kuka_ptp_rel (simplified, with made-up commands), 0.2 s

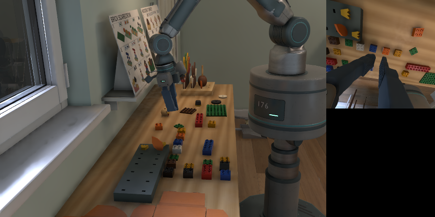R joints 21 44 97 6 48 -148, 544 -175 141, -11 12 -99, -84 -55 3, 15. Torso joints 193. Base. Camera 1433 776 569, -63 -71 -31, -74 67 -4

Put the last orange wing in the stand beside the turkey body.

PTP_REL {A1 -2.78, A2 3.91, A3 -7.92, A4 0.98, A5 4.14, A6 -0.94}
